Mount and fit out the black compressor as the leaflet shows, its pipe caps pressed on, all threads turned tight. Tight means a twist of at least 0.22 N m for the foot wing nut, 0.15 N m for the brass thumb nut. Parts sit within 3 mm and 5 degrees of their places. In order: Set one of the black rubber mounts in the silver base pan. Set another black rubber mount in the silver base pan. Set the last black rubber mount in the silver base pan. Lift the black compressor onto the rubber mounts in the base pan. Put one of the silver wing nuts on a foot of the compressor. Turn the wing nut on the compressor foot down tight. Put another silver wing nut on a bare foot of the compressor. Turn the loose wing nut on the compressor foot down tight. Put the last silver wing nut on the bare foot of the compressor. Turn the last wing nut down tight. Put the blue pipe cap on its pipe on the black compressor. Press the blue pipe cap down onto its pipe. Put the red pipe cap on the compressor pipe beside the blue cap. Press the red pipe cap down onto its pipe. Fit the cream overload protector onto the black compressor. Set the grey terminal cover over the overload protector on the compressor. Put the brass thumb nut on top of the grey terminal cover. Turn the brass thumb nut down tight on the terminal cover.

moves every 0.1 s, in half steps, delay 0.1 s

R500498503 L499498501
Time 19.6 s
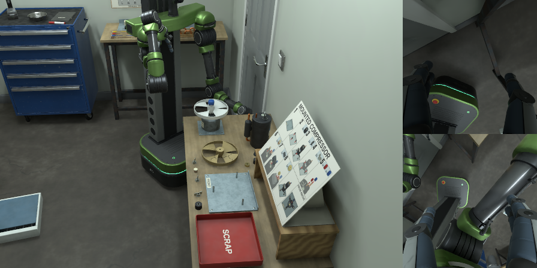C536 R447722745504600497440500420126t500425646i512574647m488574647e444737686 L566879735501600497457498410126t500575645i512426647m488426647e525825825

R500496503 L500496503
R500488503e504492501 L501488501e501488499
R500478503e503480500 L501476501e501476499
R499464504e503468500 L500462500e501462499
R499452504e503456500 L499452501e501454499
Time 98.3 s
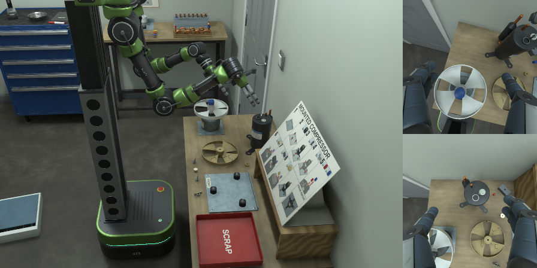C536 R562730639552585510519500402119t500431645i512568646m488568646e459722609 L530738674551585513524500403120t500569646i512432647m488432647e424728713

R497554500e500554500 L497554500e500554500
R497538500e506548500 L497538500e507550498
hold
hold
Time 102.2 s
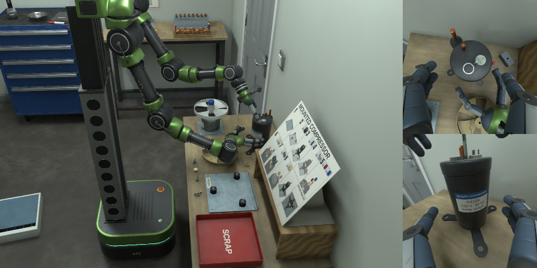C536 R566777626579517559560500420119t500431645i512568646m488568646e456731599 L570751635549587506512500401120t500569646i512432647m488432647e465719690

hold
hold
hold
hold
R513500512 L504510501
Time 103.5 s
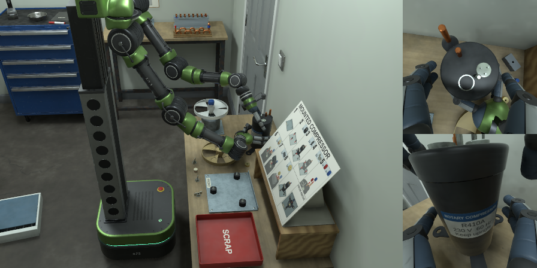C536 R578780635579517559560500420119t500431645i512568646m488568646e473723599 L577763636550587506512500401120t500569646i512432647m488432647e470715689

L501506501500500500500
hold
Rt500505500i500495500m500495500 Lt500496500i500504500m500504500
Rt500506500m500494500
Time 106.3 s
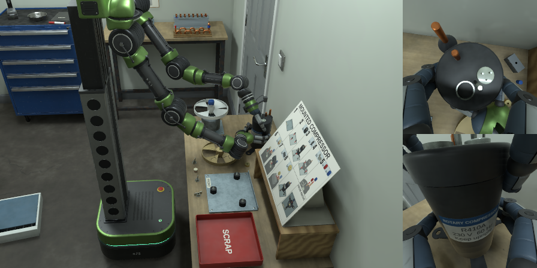C536 R579779635579520559560501420089t500443645i512549646m488549647e467727600 L578764636548588506512501401090t500553645i512447647m488447647e470716689

R469392498501512493500 L465390500500514494500
R448420498501520496500 L446414499500522497500
R439446498503526494500 L436440498500526497500
R436472498503530497500 L436466498500530497500
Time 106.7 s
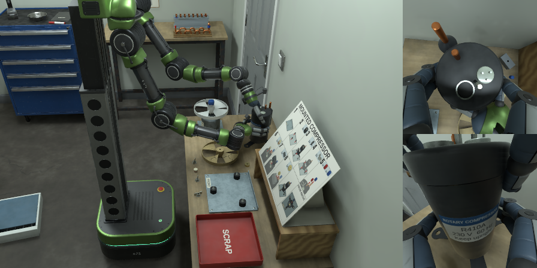C536 R574766634583519552553500415089t500443645i512549646m488549647e450734603 L573751635549587501504500400090t500553645i512447647m488447647e467718691

R439484498503530497500 L436478498500530497500
R439484498503530497500 L438480500500532497500
R438484500501530496500 L435480500500530497500
R435484500500530497500 L432480500500530497500
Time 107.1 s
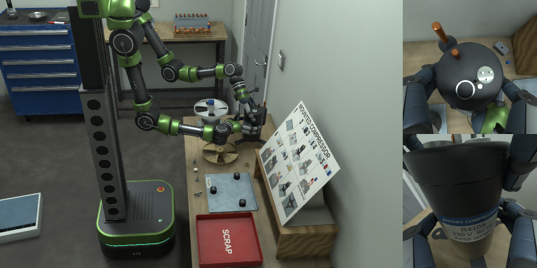C536 R565766634591519537537500407089t500443645i512549646m488549647e432737606 L564751635549587493486500401090t500553645i512446647m488447647e461722694

R436482498500528497500 L433478498500530497500
R442482498501526499500 L441478499500526500500
R452484499503522497500 L450480500500522500500
R465486500501516499500 L460482502500516500500
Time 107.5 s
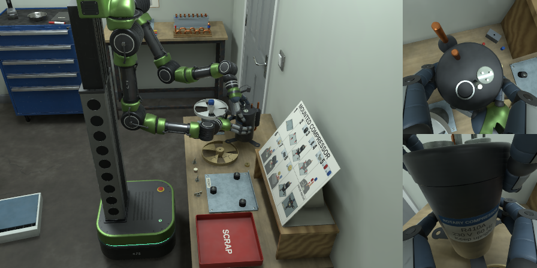C536 R555765633596519521521500402089t500443645i512549646m488549647e418737607 L554750634547587485470500405090t500553645i512446647m488447647e457725696

R473488500500510497500 L470484503499512499500
R483486501500506497500 L479484502500508497500
L486482503
hold
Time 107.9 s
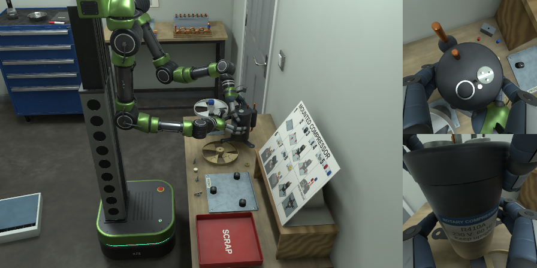C536 R552765632597518514515499401089t500443645i512549646m488549647e414736606 L551750634546587481463500407090t500553645i512446647m488447647e456726697

hold
L490482505500500500500
hold
hold
hold
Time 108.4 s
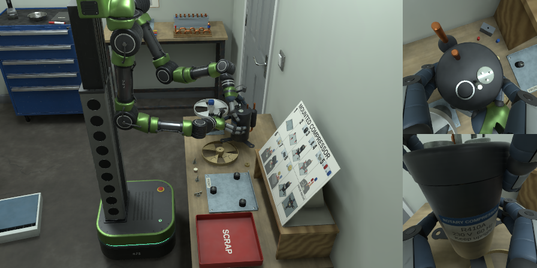C536 R551765633597518514515499401089t500443645i512549646m488549647e414736606 L551750634546587481463500407090t500553645i512446647m488447647e456726697

B499497500
B497490500
B493480500
B489469499
B486458498
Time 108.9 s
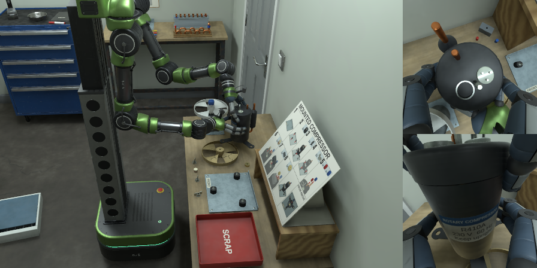C536 R550765629597518514515499401089t500443645i512549646m488549647e412736599 L550750630546587481463499407090t500553645i512446647m488447647e454726690

B483449498
B481443499
L491484498 B479439499
B478436498
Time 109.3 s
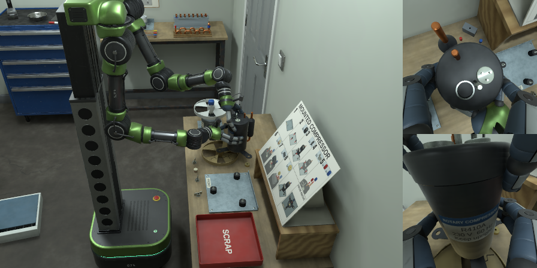C536 R544765605597518514514499401089t500443645i512549646m488549647e406736576 L544750606546587481463500407090t500553645i512446647m488447647e448726667

B478435498
B479437499
B480440499
B481445499
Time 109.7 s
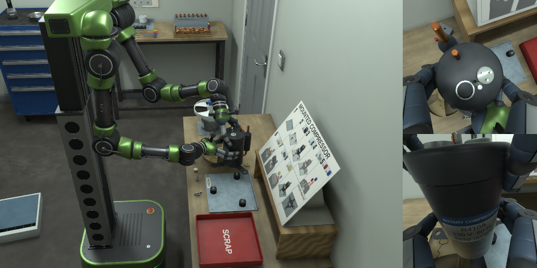C536 R537765577597518513514500401089t500443645i512549646m488549647e399736549 L537750578546587481463500407090t500553645i512446647m488447647e442726640

B484452499
B487461499
B490470499
B493481499
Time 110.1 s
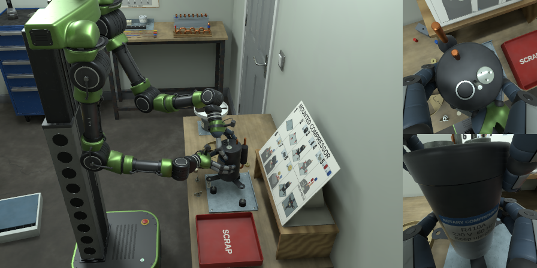C536 R532765557598518513513500401089t500443645i512549646m488549647e394736532 L532750558546587481462500407090t500553645i512446647m488447647e437726622

B497492500
hold
hold
hold
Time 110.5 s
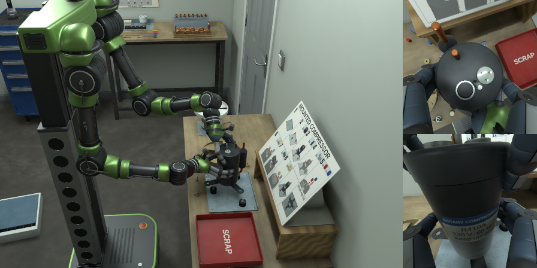C536 R531765554597518513513499401089t500443645i512549646m488549647e394736530 L531750556546587481462500407090t500553645i512446647m488447647e437726620

hold
hold
hold
hold
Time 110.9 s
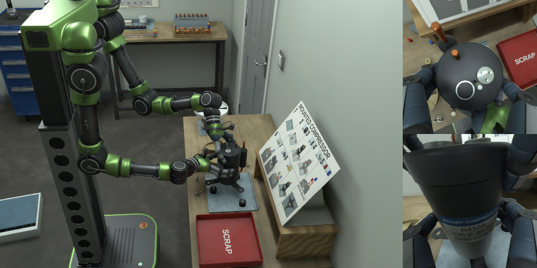C536 R531765554598518513513499401089t500443645i512549646m488549647e393736530 L531750555546587481462500407090t500553645i512446647m488447647e437726620

hold
hold
hold
hold
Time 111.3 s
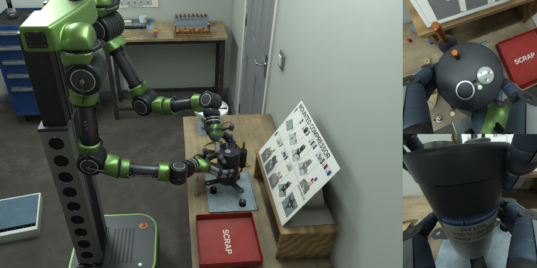C536 R531765554598518513513499401089t500443645i512549646m488549647e394736530 L531750556546587481462500407090t500553645i512446647m488447647e437726620

hold
R496486499500504500500 L494480500500504500500
R500486497500508500500 L499480499500508500500
R505484494499512499500 L506480497499512499500
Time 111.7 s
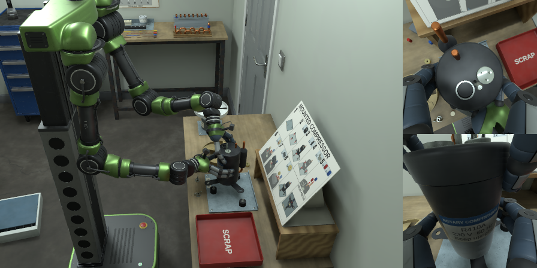C536 R531765554598518512512499401089t500443645i512549646m488549647e393736530 L531750555545587481461500408090t500553645i512446647m488447647e437726620

R512486490500516497500 L511482491499516499500
R518486487500520497500 L517482488500520497500
R519486485501522499500 L518482487501522499500
R518486487501522499500 L517482488500522497500
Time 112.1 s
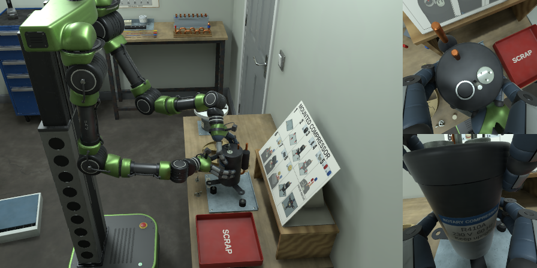C536 R535765552598518502503499400089t500443645i512549646m488549647e395737529 L534750553543587476453499412090t500553645i512446647m488447647e442722618

R515486487500520497500 L512482490499520499500
R510488493500514497500 L505484494499514499500
R504490496500510497500 L503486497499510499500
hold
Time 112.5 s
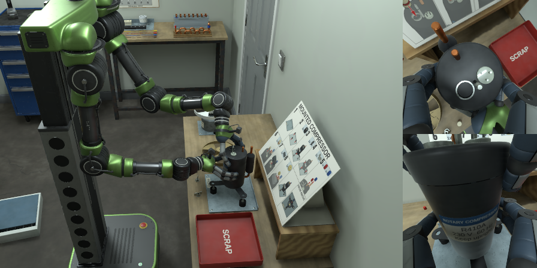C536 R538765549598518492492499400089t500443645i512549646m488549647e396737529 L538750550540587471444499417090t500553645i512446647m488447647e447719617

R496488502
hold
hold
R493490505 L487486505501500499500
R493496505503500497500 L487492505503502497500
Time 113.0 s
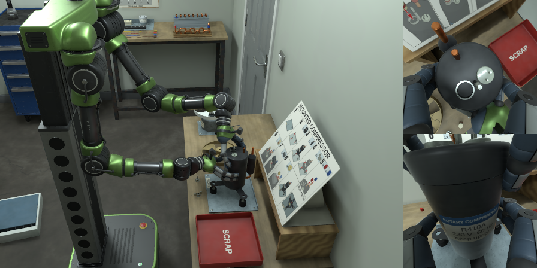C536 R538766549598518490490499400089t500443645i512549646m488549647e397737529 L538751550540587471442499418090t500553645i512446647m488447647e448719617

R492500506 L486496506
R492498506503502497500 L488494508
hold
L489484506500500497500
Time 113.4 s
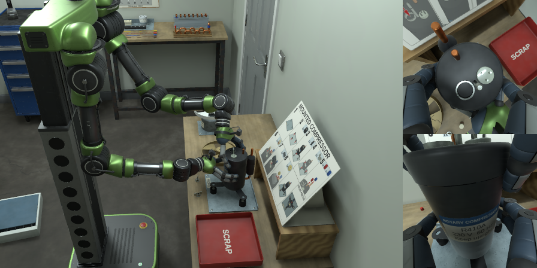C536 R538768549598517490490500401089t500443645i512549646m488549647e397737529 L538753550540587472442501419090t500553645i512446647m488447647e447720617

hold
hold
hold
R496488502 L492484503500500500500
